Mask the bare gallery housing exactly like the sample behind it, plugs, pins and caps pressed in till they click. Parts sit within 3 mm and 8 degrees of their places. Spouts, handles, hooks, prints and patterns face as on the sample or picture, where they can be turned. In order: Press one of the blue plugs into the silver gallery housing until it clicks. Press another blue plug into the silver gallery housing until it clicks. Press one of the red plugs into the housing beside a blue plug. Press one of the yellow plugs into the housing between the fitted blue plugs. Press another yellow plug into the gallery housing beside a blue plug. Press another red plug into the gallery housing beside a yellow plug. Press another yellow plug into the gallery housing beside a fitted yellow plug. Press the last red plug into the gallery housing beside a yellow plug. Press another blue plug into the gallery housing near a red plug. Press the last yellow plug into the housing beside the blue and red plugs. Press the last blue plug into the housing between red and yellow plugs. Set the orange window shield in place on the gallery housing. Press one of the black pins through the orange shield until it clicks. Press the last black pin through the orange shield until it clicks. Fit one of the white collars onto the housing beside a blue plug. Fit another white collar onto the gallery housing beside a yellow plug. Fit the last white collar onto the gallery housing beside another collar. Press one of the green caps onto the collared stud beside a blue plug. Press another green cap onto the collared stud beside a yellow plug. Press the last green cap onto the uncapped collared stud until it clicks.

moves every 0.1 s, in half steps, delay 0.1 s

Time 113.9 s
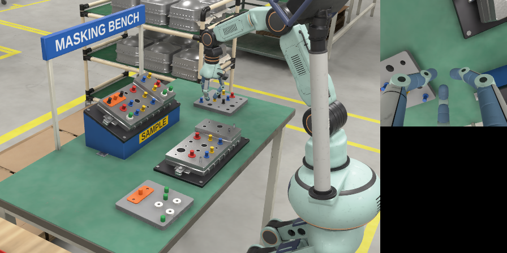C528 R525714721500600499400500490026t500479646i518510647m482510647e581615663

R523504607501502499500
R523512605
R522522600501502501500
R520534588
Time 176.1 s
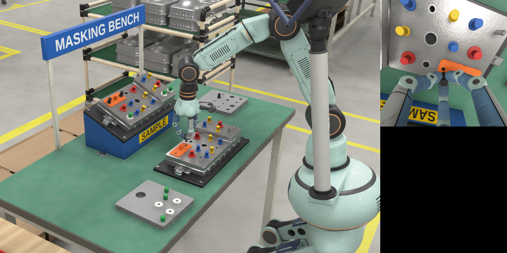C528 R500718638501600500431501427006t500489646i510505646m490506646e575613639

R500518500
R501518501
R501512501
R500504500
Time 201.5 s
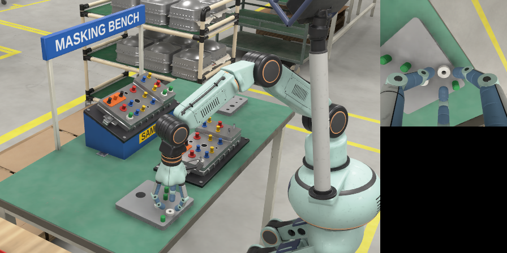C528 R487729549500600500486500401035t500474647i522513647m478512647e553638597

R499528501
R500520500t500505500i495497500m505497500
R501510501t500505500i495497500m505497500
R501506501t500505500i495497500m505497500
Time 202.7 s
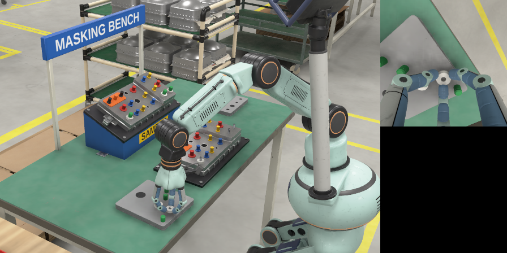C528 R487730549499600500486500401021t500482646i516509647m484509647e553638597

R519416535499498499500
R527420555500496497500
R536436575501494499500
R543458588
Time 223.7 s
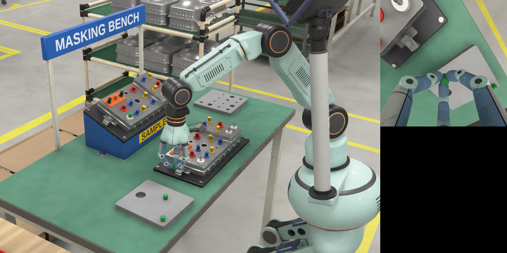C528 R491714586499600499482499402009t500489646i512507646m488507646e563621619

R568490579501490499500
R567502578501490499500
R560510570501492499500
R551516559501494499500
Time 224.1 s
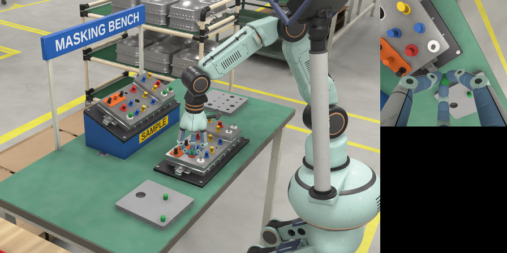C528 R505712603499600500490499401009t500489646i512507646m488507646e577611629

R533520538
R518520521500498500500
R507514507
hold
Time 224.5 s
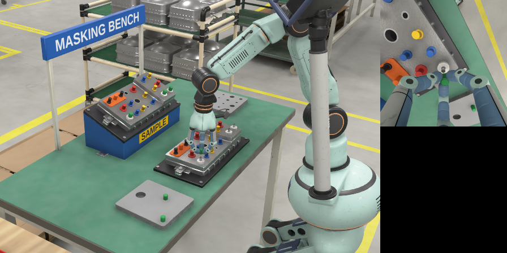C528 R512716610499600499492499400009t500489646i512507646m488507646e583608633

hold
hold
R499502501504500496500t500510495i487492492m513494493
R496506501511500489500i486492492
R494510500514500486500i486492491
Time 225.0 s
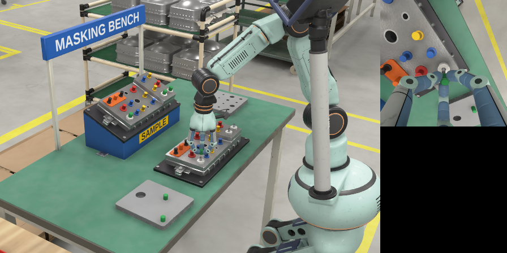C528 R512717610501600502492502400009t500489646i512507646m489507646e580609632

R497512500t500510495
R500512500
R500510500
R500512500
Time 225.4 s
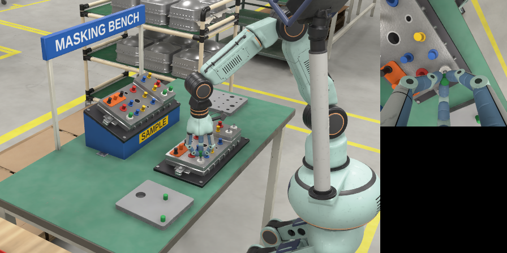C528 R512719610507600507492507401009t500489646i512506645m489507646e577611631

R500512500
R500510500
R500510500
R500512500
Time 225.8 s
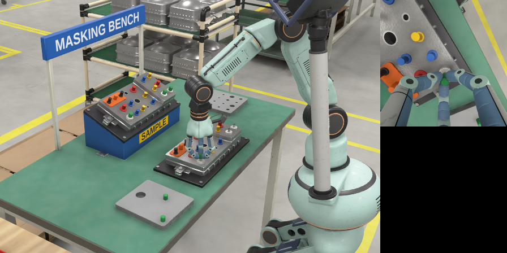C528 R511721610507600507492507401009t500489646i512506645m489507646e576612630

hold
R500502500i486493492m513493492
hold
hold
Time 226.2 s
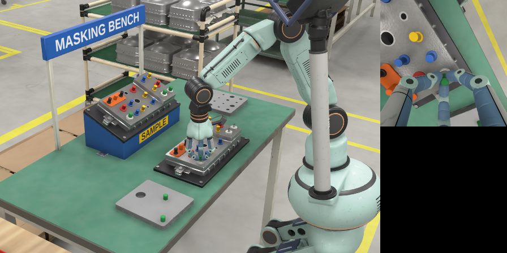C528 R512723610507600507492507401009t500489646i512506645m489507646e575612630

Rt500506497i492496496m507496496
Rt500501500i499500500m501500500
Rt500498500i502501500m498501500
Rt500496500i503502500m497502500
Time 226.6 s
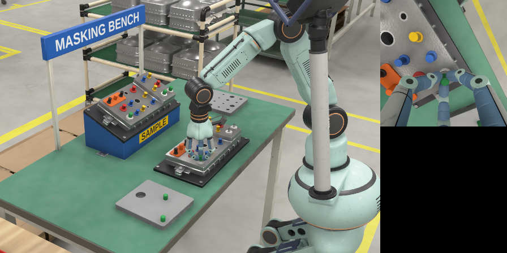C528 R512723610507600507492507401011t500489647i513507646m488508646e575612630

Rt500496500m497502500
R500500500t500497500i502501500
Rt500496500i501500500m499500500
Ri501501500
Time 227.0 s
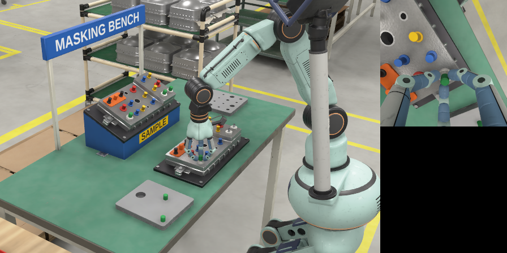C528 R512723610507600507493507401018t500485646i515508646m485509646e575612630

Rm499500501
Rt500499500i501501501
R500494500
R500482500
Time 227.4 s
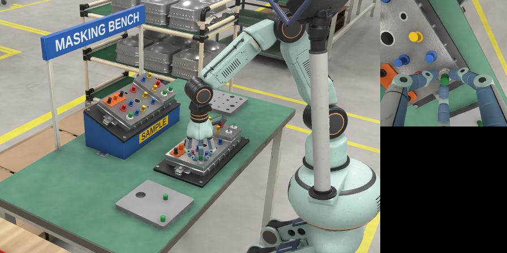C528 R512723610507600507492507401021t500481646i517509646m484509647e575612630

R500474500497500503500t500505500i496498500m504497500
R503472500489500511500i495497500
R504478501487500513500t500505500i495497500m505497500
R501488501493500507500t500505500i495497500m505497500
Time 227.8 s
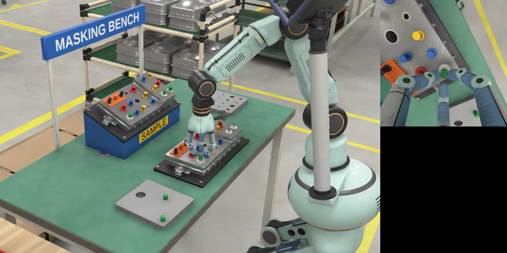C528 R512717610500600501492501400013t500486646i513507647m487507647e582609633

R499500499t500504500i495497500m505497500
R499506499t500505500i495497500m505497500
R500512500t500505500i495497499m505497499
R501518501t500505500i495497499m505498499
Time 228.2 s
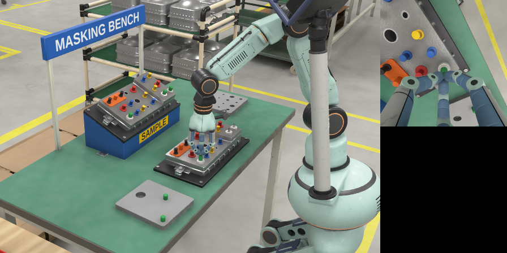C528 R512717610499600500492500400002t500491647i508504647m492504647e582608633

R500522500t500502499i497498498m503498498
R500526500t500504498i494497497m506497497
R500530500
R503528500t500510495i488495494m512494494
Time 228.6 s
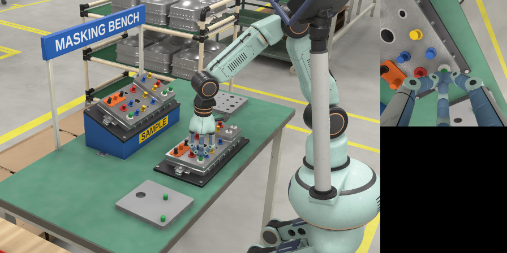C528 R512719610499600500492500400000t500492647i506502645m494502645e581609633

Rt500516491i481491488m519490488
R501528501t500519489i478489485m522489485
hold
R501522501
R501512501
R503500500
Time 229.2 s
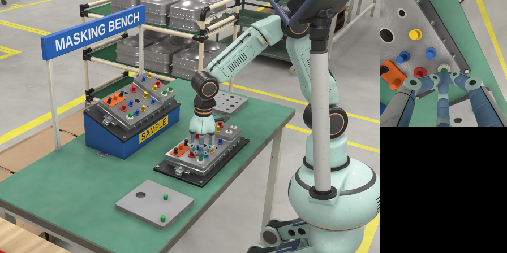C528 R511719610499600500492500400000t500493646i506502645m495502645e581609633

R503490500
R496478493
R486470477
R472470458t500515490i481490486m519489486
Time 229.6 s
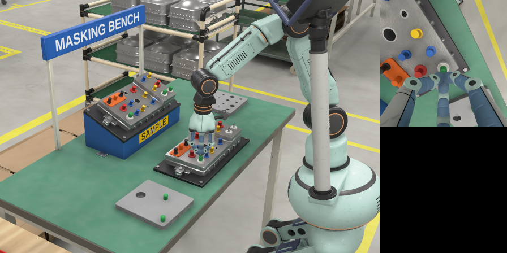C528 R510715608499600500492500400000t500493646i506502646m495503646e582609632

R459478439t500505495i492496493m508496493
R450486425t500492499i506504499m493504499
R446494418t500487500i512508501m487508501
R445498417t500488501
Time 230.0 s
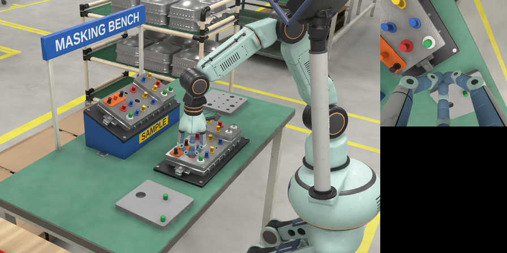C528 R500712593500600500492500400009t500486645i510505645m490505645e572614625

R446504418499502501500i508505502
R447514420
R449524424
R455536432
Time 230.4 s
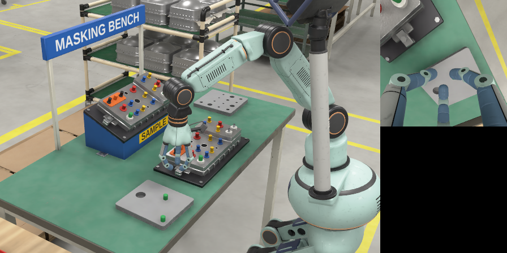C528 R488714575500600500491500400026t500479646i518510646m482510647e561624614

R467550451
R482550470
R491538489
R497524497
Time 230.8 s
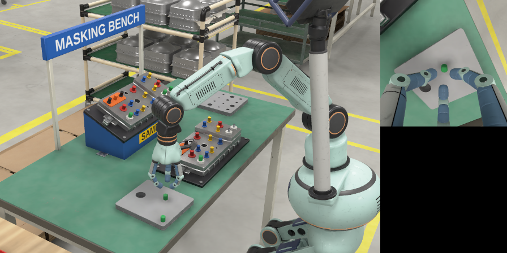C528 R483723567500600500491500400026t500479646i518510646m482510647e555631608

R500510500
R500502500500502500500
hold
hold
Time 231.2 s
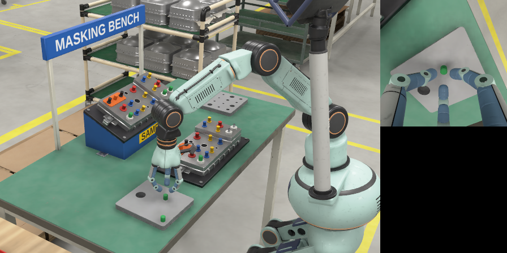C528 R483725567499600500491500400026t500479646i518510646m482510647e554632608

R500508500
R499516501
R499526501
R499534501t500504500i496498500m504498500
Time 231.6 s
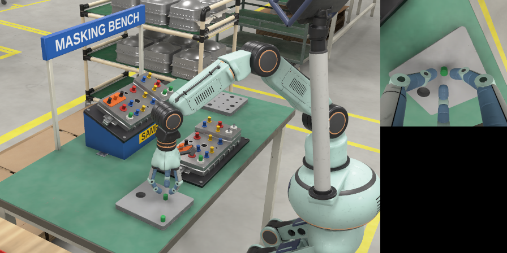C528 R483729567500600500491500400026t500479646i518510646m482510647e553633607

R500530500
R500520500t500504500i496498500m505498500
R500510500t500504500i496498500m505498500
Rt500504500i496498500m505497500
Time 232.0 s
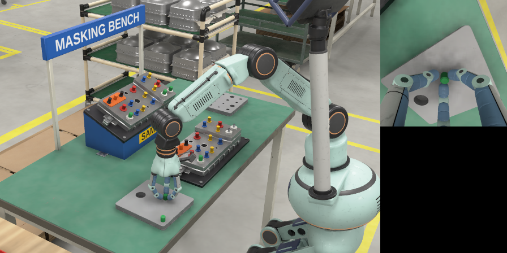C528 R483734568500600500491500400016t500484646i514508647m487508647e551635607

Rt500504500i496497500m505497500
R500498500t500504501i499500500m500500499
R500486500t500501499i497499498m503498498
R501470501t500504498i492496496m508496496
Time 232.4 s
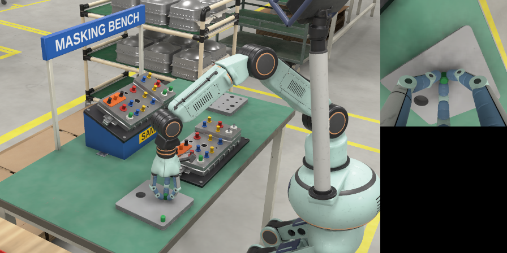C528 R483733568500600500491500400012t500487647i513507648m488507647e552635607

R504446507t500506496i489493494m512493494
R510426516t500508496i488493494m513493494
R521418532500502500500m512494494
R533420549m511495494
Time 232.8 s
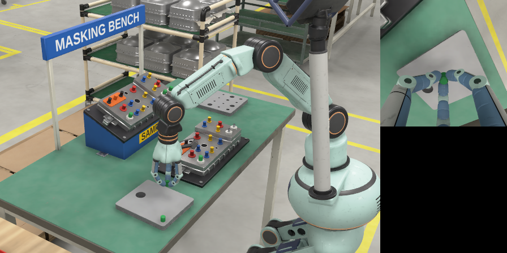C528 R485718571499600500490500401009t500487646i512506647m489505647e558627611

R544436569500504500500
R551456582
R557474590501504499500
R560488590
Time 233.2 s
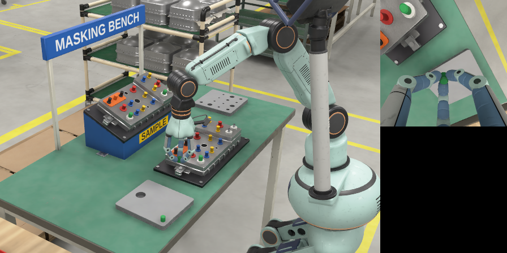C528 R495708586498600499488499401009t500487646i512506647m489505647e567617620

R558496589501504499500
R558500592
R558500592500504497500
R558500592
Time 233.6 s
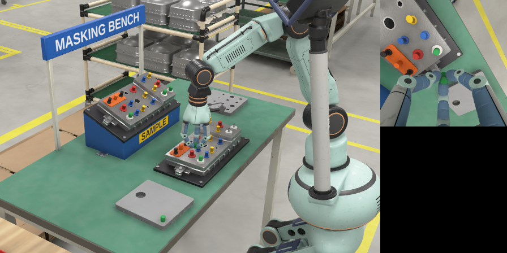C528 R510707609499600499485499401009t500487646i512506647m489505647e585607633

R558500592501504499500
R558500592
R558500592501504499500
R558500589
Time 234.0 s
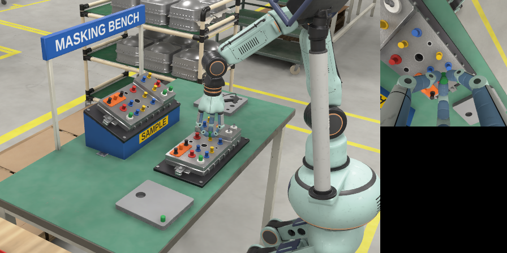C528 R521707626499600499483499402009t500487646i512506647m489505647e596604638

R558502589501504499500
R555506589
R551510582
R543514571503502500500
